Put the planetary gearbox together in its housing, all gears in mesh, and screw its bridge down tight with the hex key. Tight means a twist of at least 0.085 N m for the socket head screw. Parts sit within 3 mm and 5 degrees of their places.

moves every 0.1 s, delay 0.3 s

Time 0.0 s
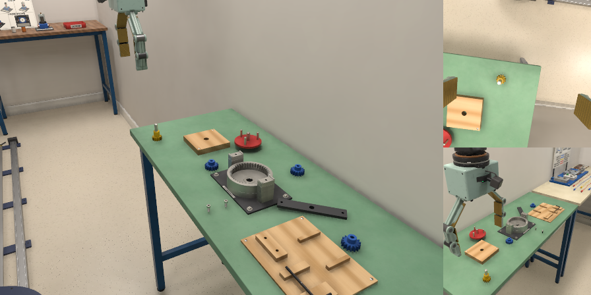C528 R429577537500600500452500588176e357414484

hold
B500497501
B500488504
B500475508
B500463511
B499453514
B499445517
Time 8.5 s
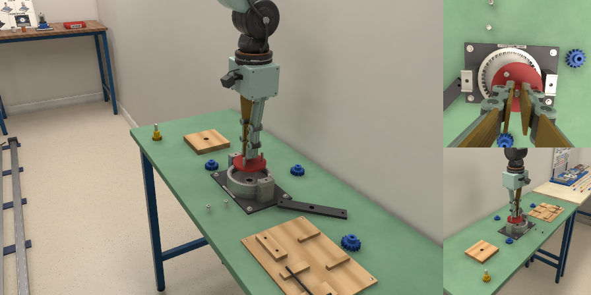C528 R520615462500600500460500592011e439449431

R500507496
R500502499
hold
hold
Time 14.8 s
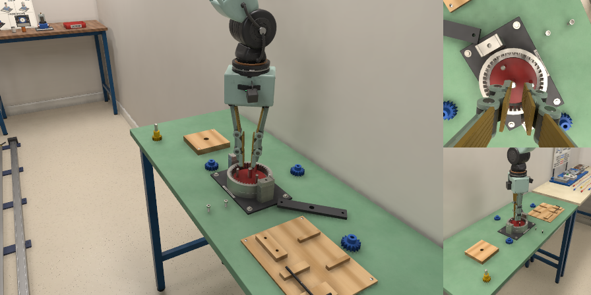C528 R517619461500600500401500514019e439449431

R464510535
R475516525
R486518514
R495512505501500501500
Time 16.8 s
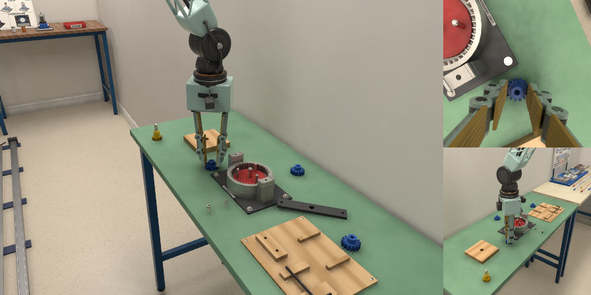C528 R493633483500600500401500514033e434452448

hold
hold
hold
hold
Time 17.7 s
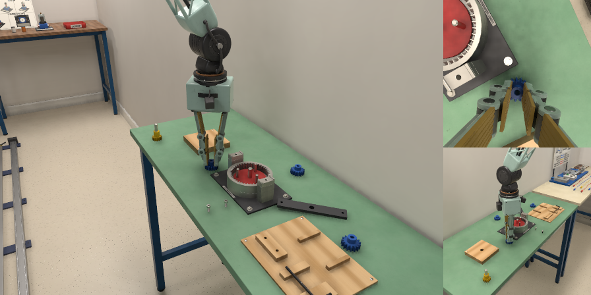C528 R493632483500600500401500514018e433452448

R531467483
R539482478
R543494475
R545506475500499500500
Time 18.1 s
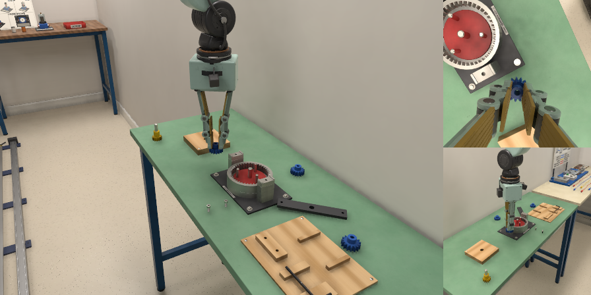C528 R498616480501600501401501513018e428443441

R541513477499499499500
R531516482
R520515489
R509509494
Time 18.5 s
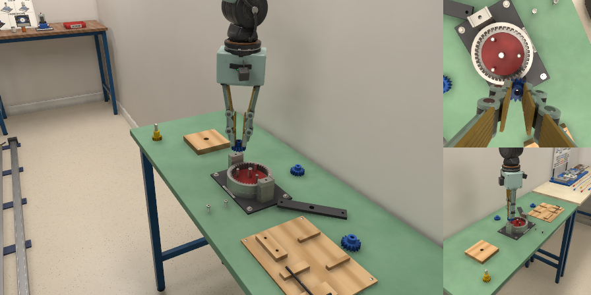C528 R515611471499600501401498513018e436447434

hold
hold
hold
hold
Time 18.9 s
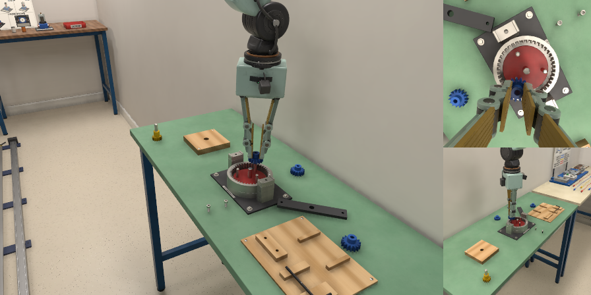C528 R525617465499600500401499512018e443454432

hold
R500502500
R500503500501500500500
R500504500
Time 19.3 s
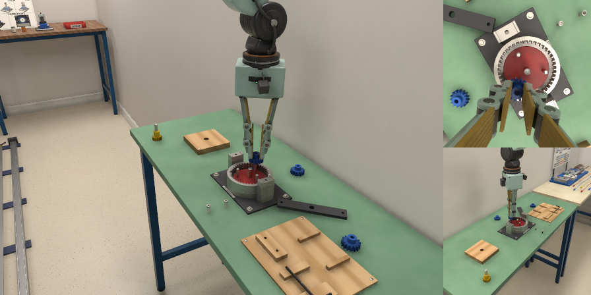C528 R524617465500600500401500512018e442453432

R500504500
R500505500
R500506500
R500506500
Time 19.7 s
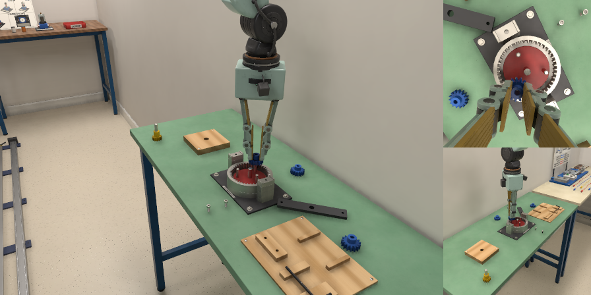C528 R524618465500600501401500512018e443454432

R500505500
R500505500
R500505500
R500506500
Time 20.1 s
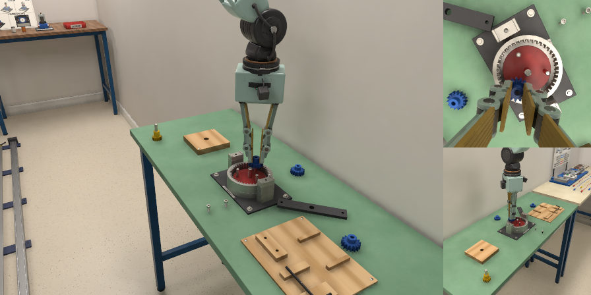C528 R524620465500600501401500512018e444455433

R500505500
R500505500
R500505500
R500505500
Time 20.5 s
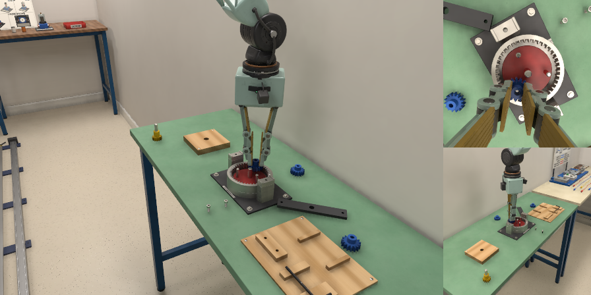C528 R524623465500600501401500512018e445456433

R500505500
R500504500
hold
R500500500
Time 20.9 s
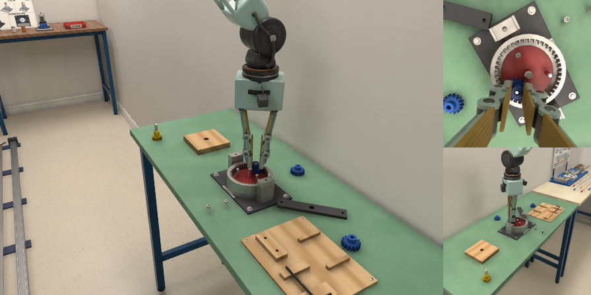C528 R524625465500600501401500512018e446457433

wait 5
R500500500500500500515
R500500501500500500508
hold
hold
hold
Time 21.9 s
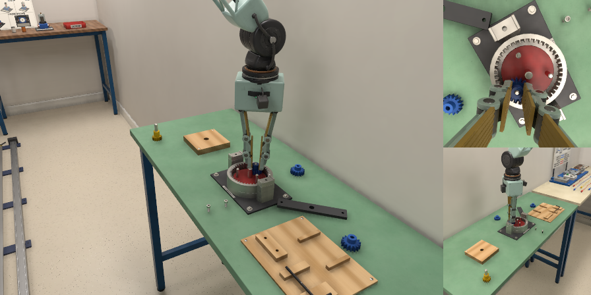C528 R524625465500600501401500512018e446458433

hold
R502492500500499500500
R507484502500497500500
R521482507500493500505
R536487513500489500500
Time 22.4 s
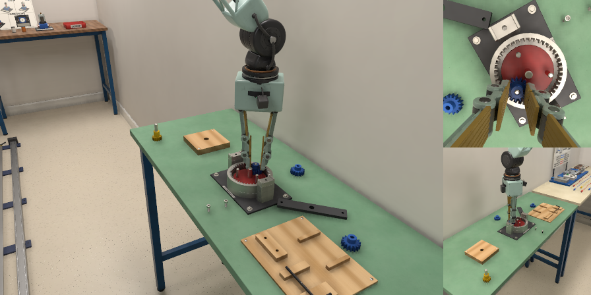C528 R524626465500600501401500512027e446458434

R546493516499487500500
R548496516500487500500
R548502517500487499500
R544507515500487499500
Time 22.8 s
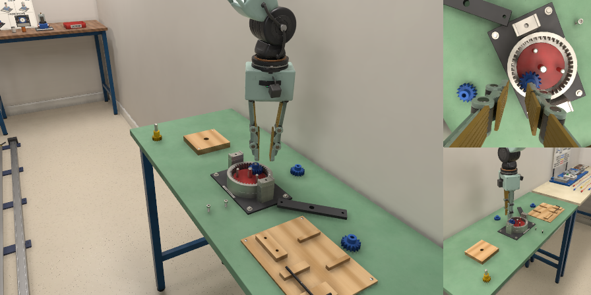C528 R533619468500600501400500503032e447459434

R532511512500490498500
R520513506501494498505
R509509503501497498500
hold
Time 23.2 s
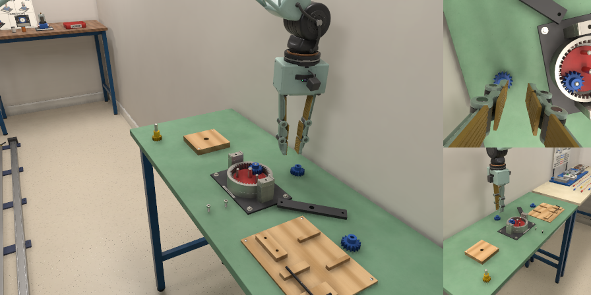C528 R552618475498600499401498483031e458476438

R500500501501500498497
R500499500
hold
hold
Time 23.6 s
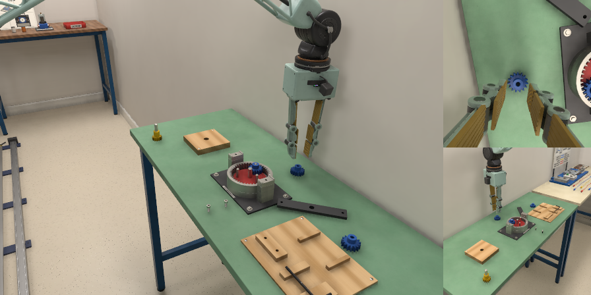C528 R557622477498600500403498477036e461482439

hold
R499508499
R499516498
R499521498
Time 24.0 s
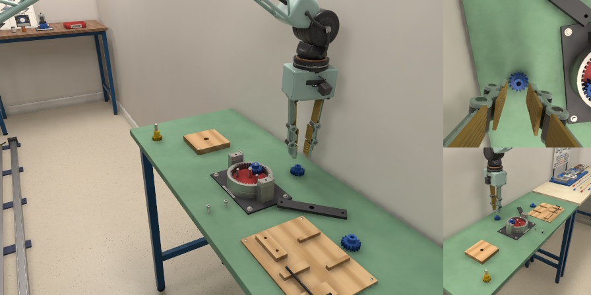C528 R557622477500600500403500478033e461481439

R499520499
R499517500
R500514500
R500507500
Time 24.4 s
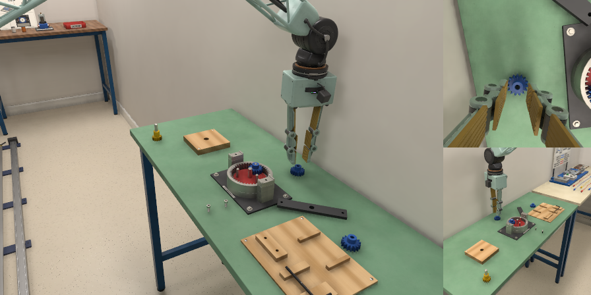C528 R557628476500600500403500478033e462483439

hold
hold
R500499500500500500467
R500500500
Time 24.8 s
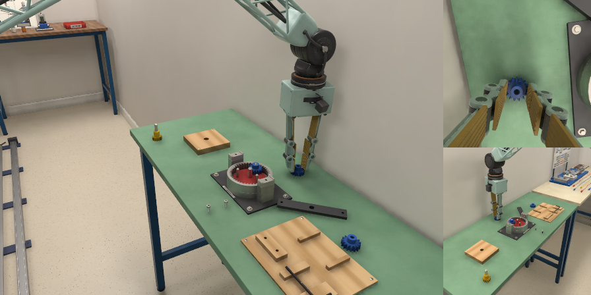C528 R557633476500600500403500478033e463486440

hold
hold
hold
hold
